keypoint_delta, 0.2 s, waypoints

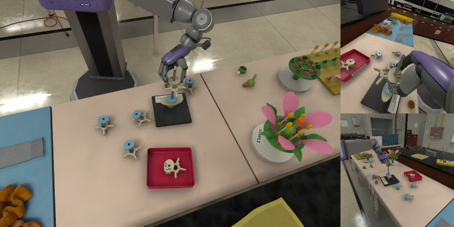R 43 571 490, 8 92 -38, -98 1 -18, 42, tips 15 16 122, 24 73 123, 6 73 123, -8 28 65, -17 31 56. Base. Camera 1551, 5 86 51, 100 -6 0

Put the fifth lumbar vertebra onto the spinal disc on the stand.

R500549502485498492515497497t502520495i499490499m500490497r500500498l500500501 B501500500
